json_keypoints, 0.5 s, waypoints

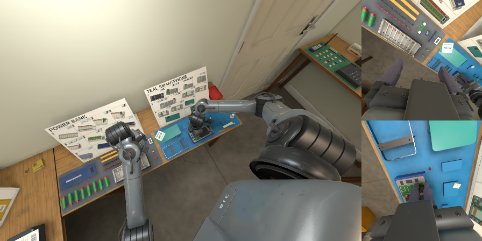R 309 -337 36, 0 0 -100, 91 -42 0, 14. L 462 -30 241, 0 0 -100, 0 -100 0, 94. Base. Head -52 66. Camera 197 -47 902, 25 -32 -91, -79 -62 0
{"right": {"points": [309.1, -336.9, 156.5, 293.6, -329.9, 36.5, 324.5, -344.2, 36.5]}, "left": {"points": [462.3, -30.3, 361.2, 462.3, -87.4, 241.2, 462.3, 26.6, 241.2]}, "base": [0.0, 0.0, 0.000], "head": [-0.906, 1.152]}

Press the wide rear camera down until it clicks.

{"right": {"points": [316.2, -348.9, 160.1, 300.8, -341.9, 40.1, 331.8, -356.2, 40.1]}, "left": {"points": [462.3, -30.3, 361.1, 462.3, -87.2, 241.1, 462.2, 26.8, 241.1]}, "base": [0.0, -0.1, 0.000]}
